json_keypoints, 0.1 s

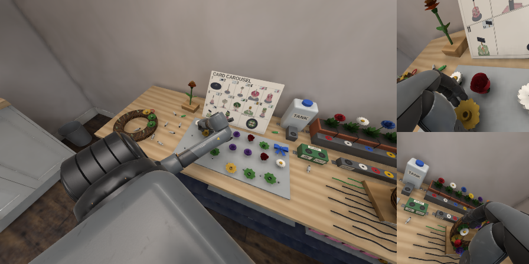R 520 -312 419, 0 0 -100, 100 0 0, 96, tips 17 -13 122, 29 106 123, 6 107 125, -18 107 121. L 501 384 38, 0 0 -100, -23 -97 0, 50, tips 17 -14 123, 27 -80 125, 6 -81 125, -13 -41 61. Base. Head 45 50. Camera 105 55 649, 46 46 -77, 71 -71 0
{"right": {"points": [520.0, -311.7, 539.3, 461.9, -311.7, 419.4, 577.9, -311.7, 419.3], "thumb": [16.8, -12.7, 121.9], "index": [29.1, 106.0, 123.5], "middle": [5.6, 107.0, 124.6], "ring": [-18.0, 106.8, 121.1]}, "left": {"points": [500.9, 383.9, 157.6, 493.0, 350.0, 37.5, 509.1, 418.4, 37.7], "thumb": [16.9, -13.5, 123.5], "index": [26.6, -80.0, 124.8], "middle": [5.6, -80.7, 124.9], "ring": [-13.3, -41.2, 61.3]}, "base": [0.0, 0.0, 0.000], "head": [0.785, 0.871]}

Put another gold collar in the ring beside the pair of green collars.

{"right": {"points": [519.8, -311.8, 539.4, 461.8, -311.8, 419.4, 577.8, -311.8, 419.4]}, "left": {"points": [494.6, 390.2, 186.5, 488.2, 363.4, 66.4, 501.5, 417.6, 66.6], "thumb": [17.0, -17.5, 123.3], "index": [26.6, -78.1, 124.8], "middle": [5.6, -78.8, 124.6], "ring": [-13.2, -41.2, 61.9]}, "head": [0.784, 0.871]}
